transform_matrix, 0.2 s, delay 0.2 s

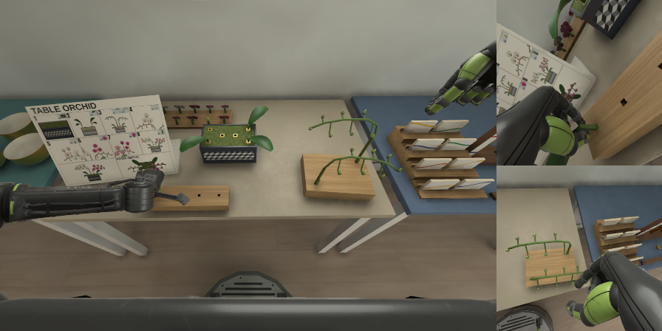R 421 -366 426, -21 42 -88, 70 -56 -44, 11, tips 15 28 125, 15 66 125, 6 43 74, -10 40 66, -22 39 59. L 421 316 75, 3 37 -93, -100 -2 -4, 0, tips 16 -38 123, 16 -57 125, 6 -44 70, -10 -40 62, -21 -39 56. Base. Head 0 54. Camera 95 0 682, 58 0 -81, 0 -100 0
right matrix: 0.681 0.702 -0.207 0.421 0.710 -0.563 0.424 -0.366 0.181 -0.436 -0.882 0.426; gripper: 0.011; thumb: 0.015 0.028 0.125; index: 0.015 0.066 0.125; middle: 0.006 0.043 0.074; ring: -0.010 0.040 0.066; little: -0.022 0.039 0.059
left matrix: 0.029 -0.999 0.028 0.421 -0.929 -0.017 0.369 0.316 -0.368 -0.037 -0.929 0.075; gripper: 0.000; thumb: 0.016 -0.038 0.123; index: 0.016 -0.057 0.125; middle: 0.006 -0.044 0.070; ring: -0.010 -0.040 0.062; little: -0.021 -0.039 0.056
base: 0.000 0.000 0.000
head: 0.002 0.948

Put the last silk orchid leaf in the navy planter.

right matrix: 0.681 0.702 -0.207 0.421 0.710 -0.564 0.423 -0.366 0.180 -0.435 -0.882 0.426; thumb: 0.015 0.027 0.125; index: 0.015 0.065 0.125; little: -0.021 0.039 0.059
left matrix: 0.028 -0.999 0.026 0.420 -0.929 -0.016 0.369 0.317 -0.368 -0.035 -0.929 0.096; thumb: 0.015 -0.045 0.121; index: 0.017 -0.047 0.122; middle: 0.007 -0.044 0.066; ring: -0.010 -0.040 0.058; little: -0.021 -0.040 0.053
